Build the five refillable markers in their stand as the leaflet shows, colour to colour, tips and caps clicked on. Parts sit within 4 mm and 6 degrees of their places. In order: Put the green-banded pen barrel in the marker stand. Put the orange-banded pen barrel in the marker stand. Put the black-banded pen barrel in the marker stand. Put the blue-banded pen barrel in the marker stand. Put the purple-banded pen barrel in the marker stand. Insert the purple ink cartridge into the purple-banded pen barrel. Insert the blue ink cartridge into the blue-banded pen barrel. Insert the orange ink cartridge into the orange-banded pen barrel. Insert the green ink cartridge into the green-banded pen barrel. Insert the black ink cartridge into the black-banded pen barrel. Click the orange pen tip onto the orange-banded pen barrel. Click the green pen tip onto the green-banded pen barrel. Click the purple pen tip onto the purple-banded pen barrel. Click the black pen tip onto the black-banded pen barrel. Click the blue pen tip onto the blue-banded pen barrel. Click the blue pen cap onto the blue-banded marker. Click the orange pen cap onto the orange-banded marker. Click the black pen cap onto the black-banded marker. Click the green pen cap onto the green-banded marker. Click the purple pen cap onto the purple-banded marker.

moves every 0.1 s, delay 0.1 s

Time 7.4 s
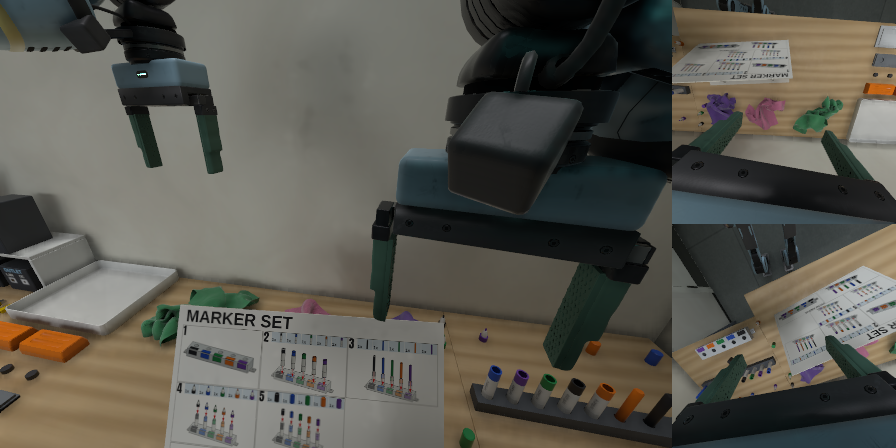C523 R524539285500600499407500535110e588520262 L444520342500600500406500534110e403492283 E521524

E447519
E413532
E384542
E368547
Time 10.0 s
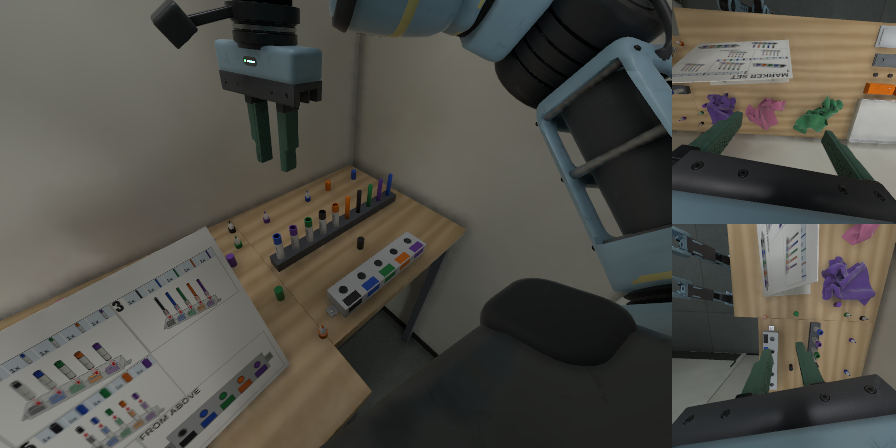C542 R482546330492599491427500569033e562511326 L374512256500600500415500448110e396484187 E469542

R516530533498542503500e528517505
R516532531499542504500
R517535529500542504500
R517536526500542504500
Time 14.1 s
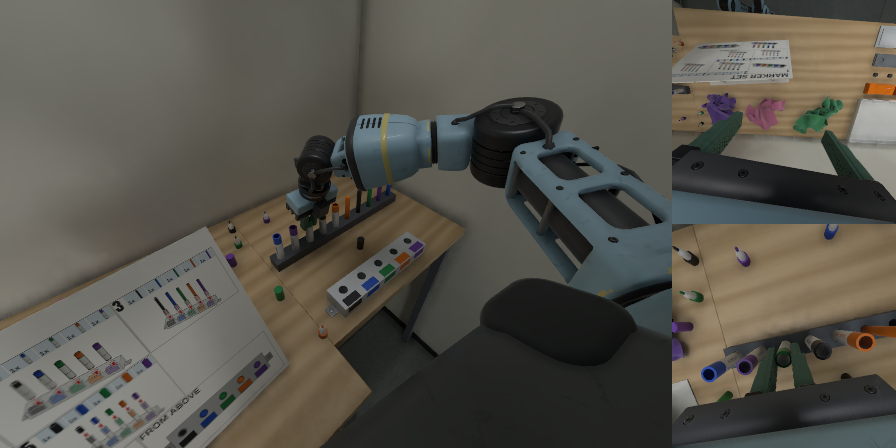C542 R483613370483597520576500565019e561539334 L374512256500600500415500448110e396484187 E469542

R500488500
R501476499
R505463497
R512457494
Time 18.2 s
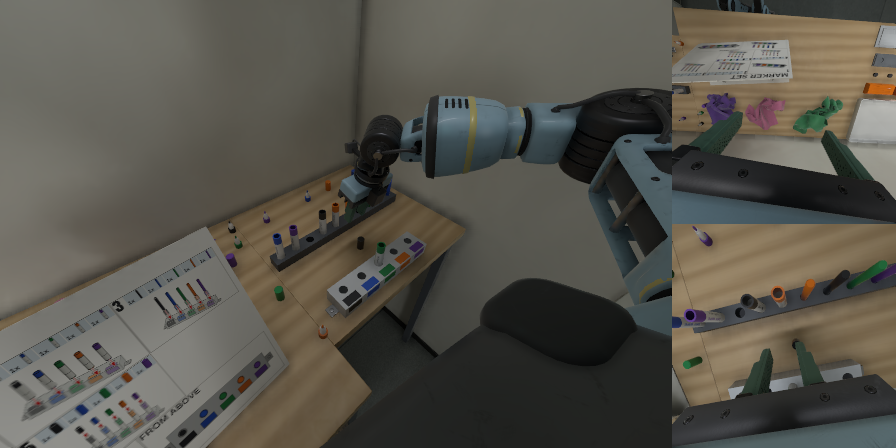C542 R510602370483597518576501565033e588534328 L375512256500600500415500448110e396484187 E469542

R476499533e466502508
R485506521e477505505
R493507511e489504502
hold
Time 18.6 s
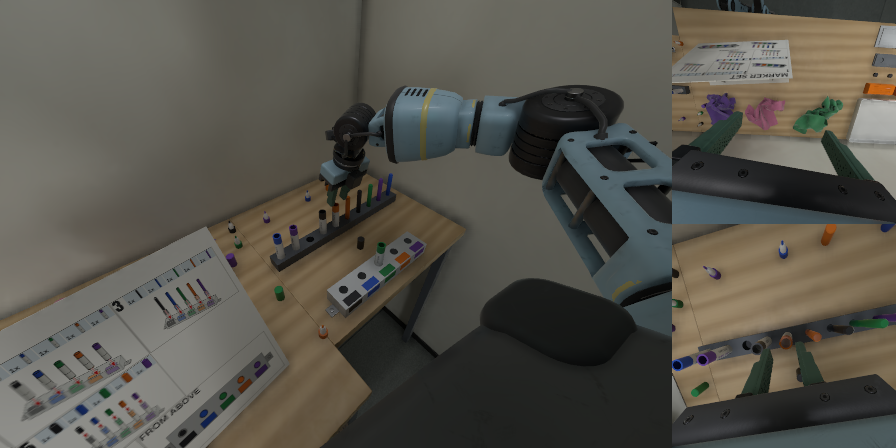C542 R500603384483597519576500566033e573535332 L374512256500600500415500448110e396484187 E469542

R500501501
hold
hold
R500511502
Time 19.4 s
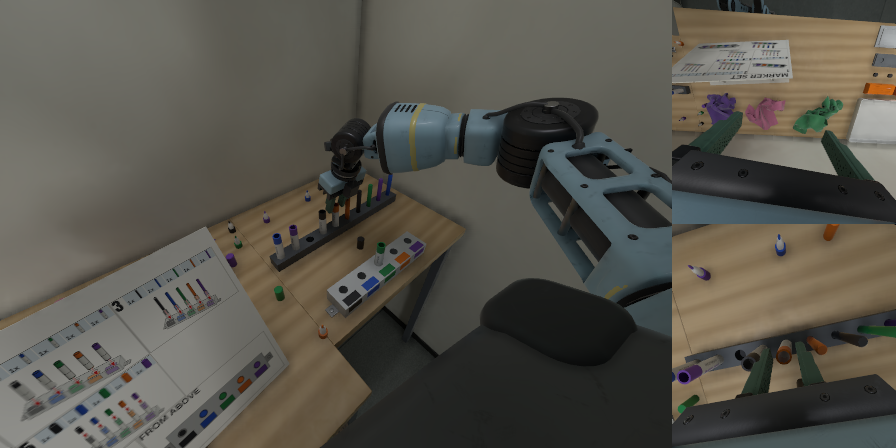C542 R500612385483597519576500565033e571539333 L375512256500600500415500448110e396484187 E469542

hold
R500500500
hold
R500500500500500500467
hold
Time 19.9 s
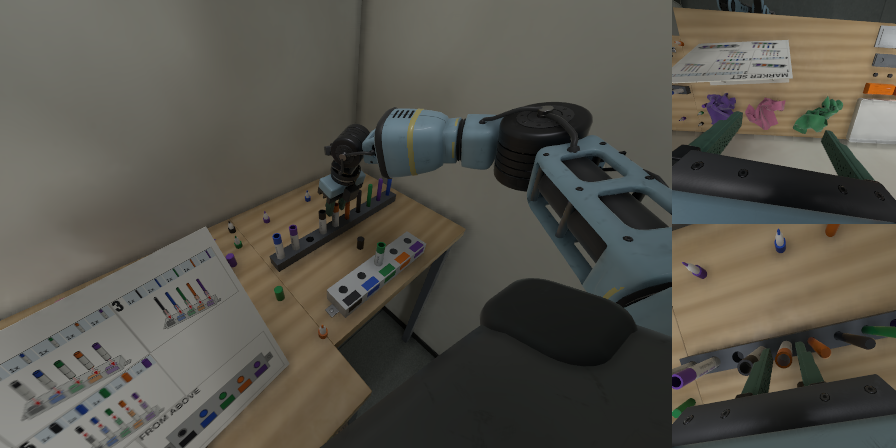C542 R500613385483597519576500565033e571540333 L375512256500600500415500448110e396484187 E469542

hold
hold
R500498500
R500488500
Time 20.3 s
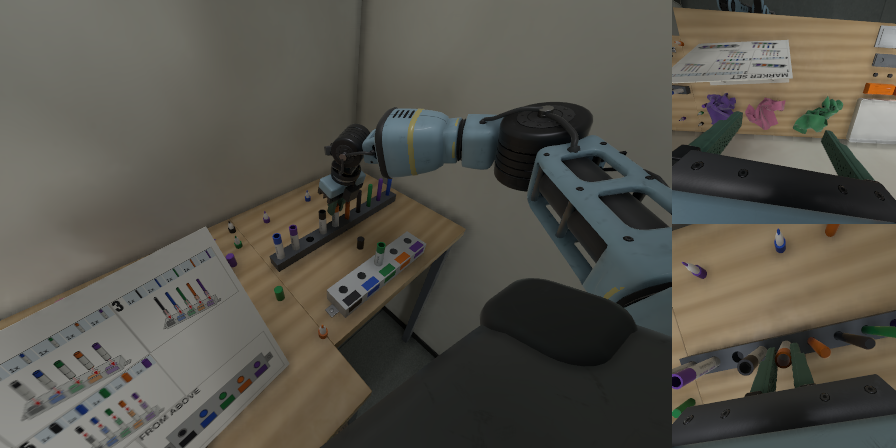C542 R500613385483597519576500565019e571540333 L375512256500600500415500448110e396484187 E469542

R502476498
R512468490
R525468481500500500500
R536479474e546488487
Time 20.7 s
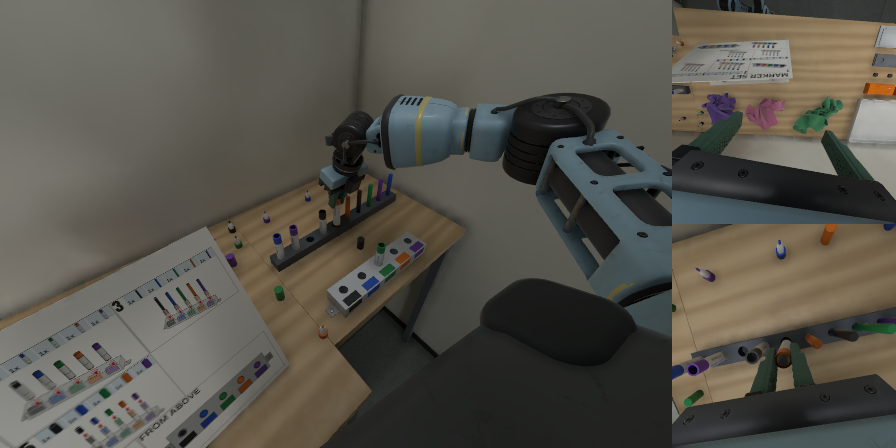C542 R503602382483597520576500565019e579534331 L375512256500600500415500448110e396484187 E469542

R542492469e550495484
R545501467e551502481
R546504466e551507478
R544505467e548510475
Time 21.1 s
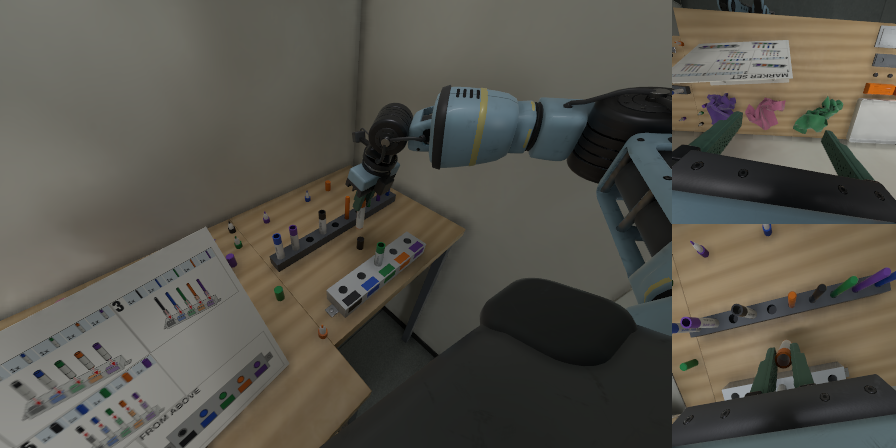C542 R521599370483596520576500565019e601535323 L374513256500600500415500448110e395484187 E469542

R541507469e543513474
R530509477e531511480
R519511487e518508487
R508508494e508503494
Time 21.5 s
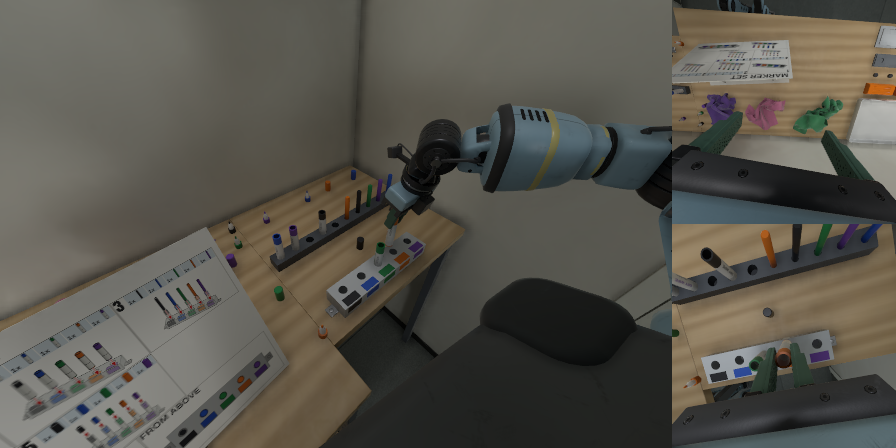C542 R536602358483597520576500565019e614539314 L374512256500600500415500448110e395484187 E469542

hold
hold
hold
R500504501
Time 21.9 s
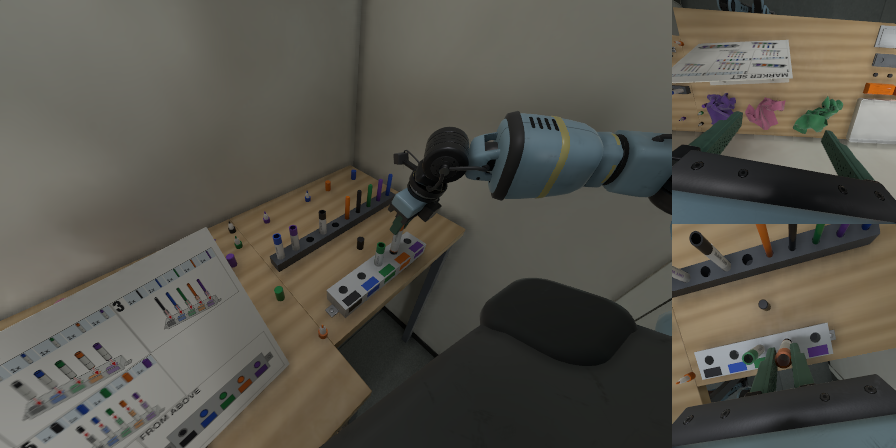C542 R537603357483597519576500565019e615539313 L374513256500600500415500448110e396484187 E469542

R500507502499500500500
R500511501
R500515500
R500519500
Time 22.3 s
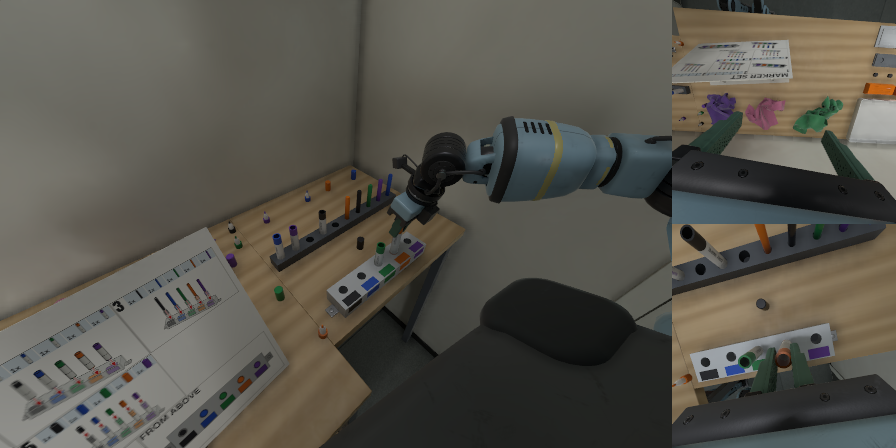C542 R537608358483597518576501565019e614540314 L374513256500600500415500448110e396484187 E469542

R500520500
R500513500
hold
hold
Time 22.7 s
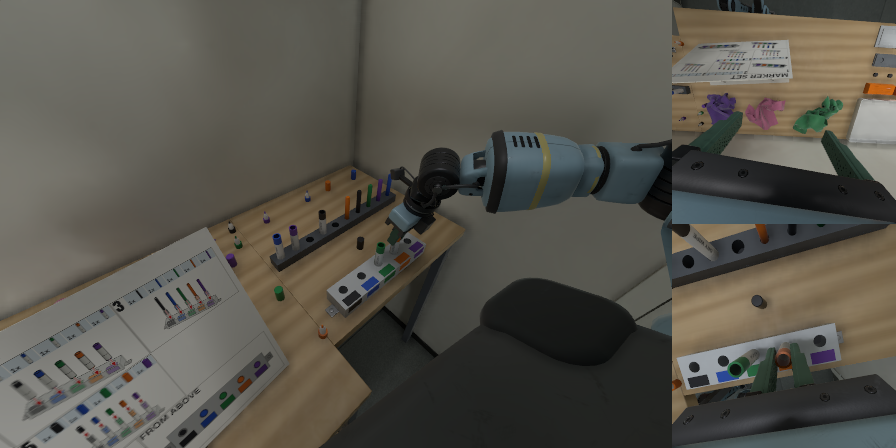C542 R537613358483597519576501565019e614541315 L374513256500600500415500448110e396484187 E469542

R500502500500500500514
hold
hold
hold
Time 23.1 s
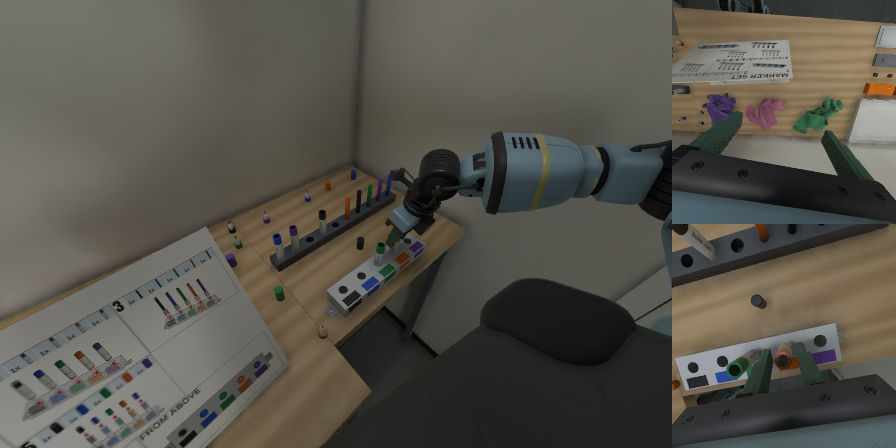C542 R537614357483597519576501565033e614542315 L374513256500600500415500448110e395484187 E469542

R499494500
R498483501
R487478506
R469481513e473485520
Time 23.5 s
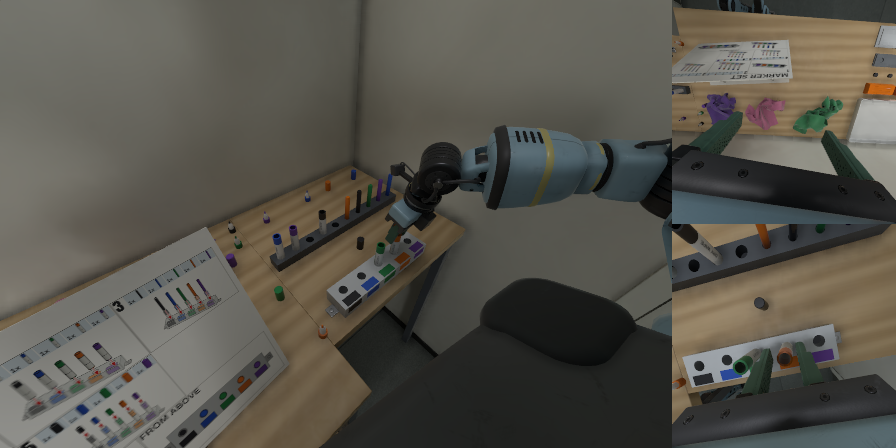C542 R535608358483597519576501565033e612540316 L374512256500600500415500448110e395484187 E469542

R456487519
R450490522
R449493521
R450494521
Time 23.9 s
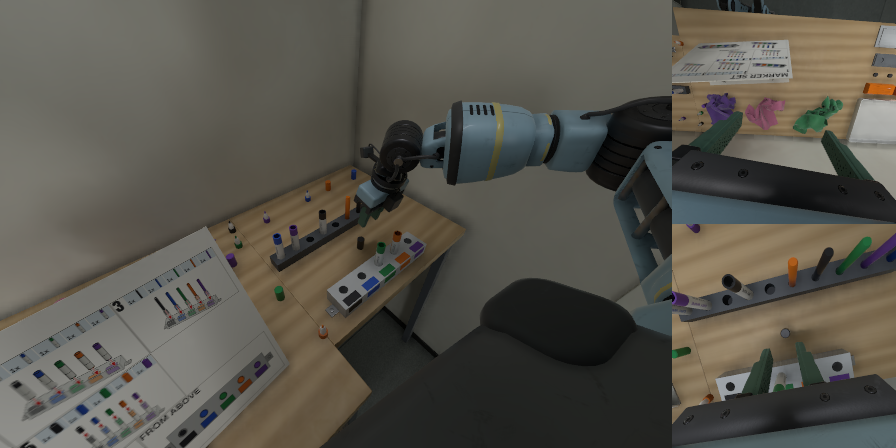C542 R515603367483597519576501565033e593534327 L374512256500600500415500448110e396484187 E469542

R451494521501500500500
R452496520e451496512
R460500516e458498508
R473505512
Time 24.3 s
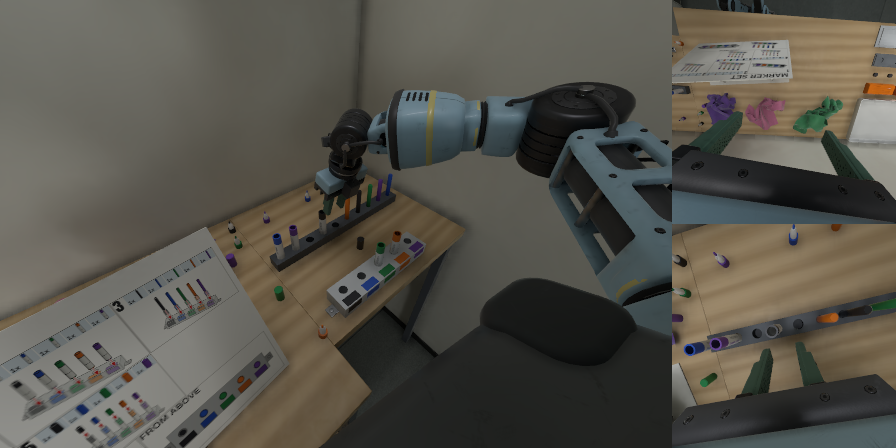C542 R495602375484597519576500565033e572533332 L374513256500600500415500448110e396484187 E469542

R486507507
hold
hold
hold
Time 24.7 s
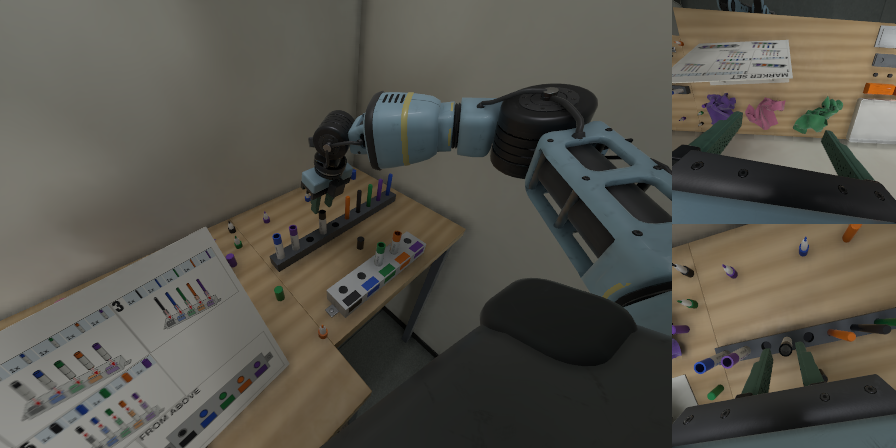C542 R491604377483597519576500565033e568534333 L374512256500600500415500448110e396484187 E469542

hold
R500510501
R500520502
R500524501
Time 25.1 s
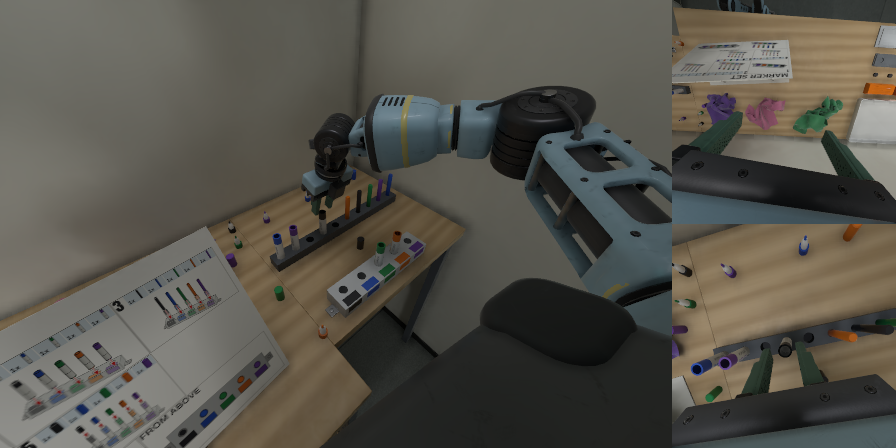C542 R491606377483597520576500565033e568535333 L374512256500600500415500448110e396484187 E469542

R499519501501499501500
R499511500
R501504500500500500500
hold
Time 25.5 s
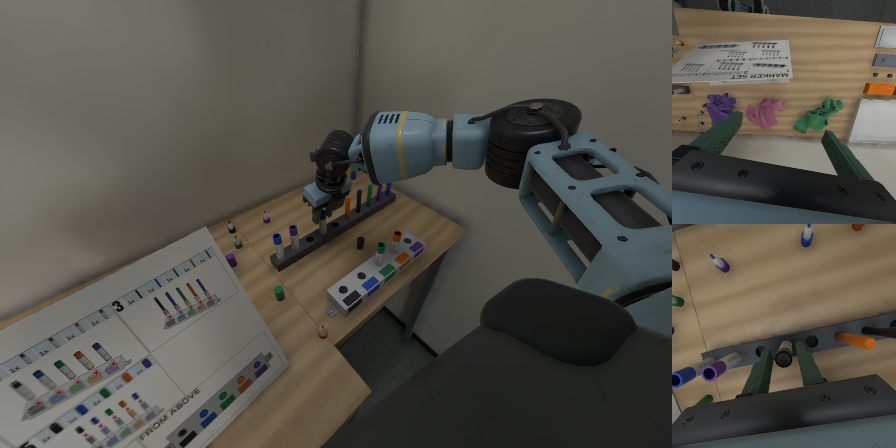C542 R491613378483596520576500565033e567539333 L374512256500600500415500448110e396484187 E469542

R500500500
R499500500500500500467
hold
hold
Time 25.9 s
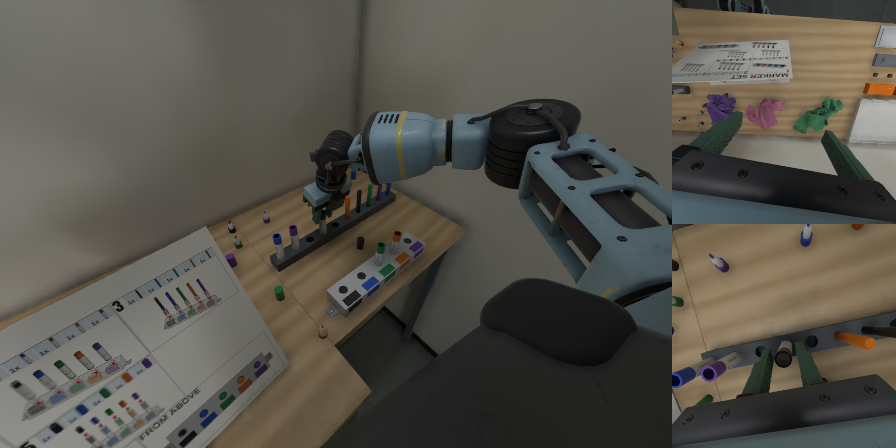C542 R491613378483596520576500565020e567539333 L374512256500600500415500448110e396484187 E469542

hold
R500498500
R500488500
R501476499
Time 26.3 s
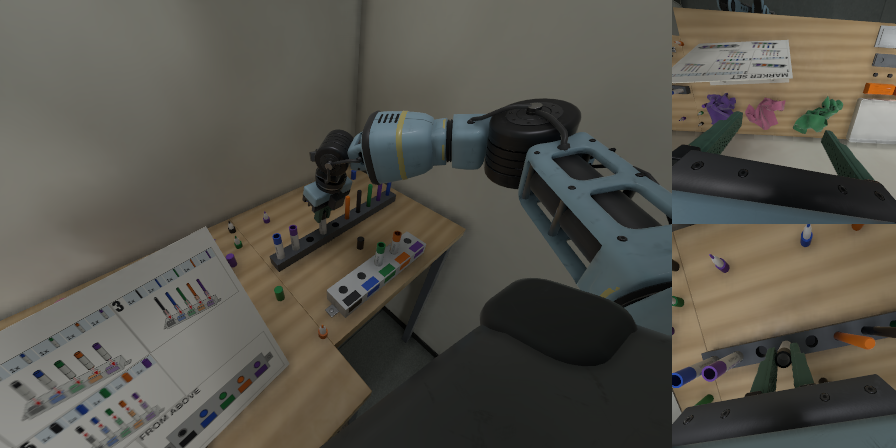C542 R491611378483596520576500565019e567538333 L374512256500600500415500448110e396484187 E469542

R502463494
R504457486e512477496
R507465471e519478495
R511480458e524485493
